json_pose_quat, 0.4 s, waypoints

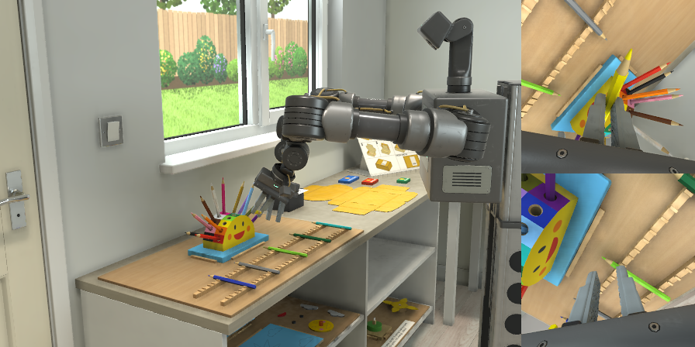R 580 -41 114, 20 23 -95, -90 -35 -27, 22. L 603 95 172, 56 -12 -82, 83 18 54, 9. Base. Camera 284 1664 614, 19 -96 -20, -98 -19 -2
{"right": {"position": [0.580, -0.041, 0.114], "rotation": [0.152, -0.821, 0.550, -0.021], "gripper": 0.022}, "left": {"position": [0.603, 0.095, 0.172], "rotation": [0.260, 0.625, 0.721, 0.146], "gripper": 0.009}, "base": [0.000, 0.000, 0.000]}

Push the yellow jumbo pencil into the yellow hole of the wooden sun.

{"right": {"position": [0.524, -0.090, 0.088], "rotation": [0.068, -0.926, 0.370, 0.047]}, "left": {"position": [0.661, 0.086, 0.193], "rotation": [0.220, 0.763, 0.563, 0.230], "gripper": 0.000}}
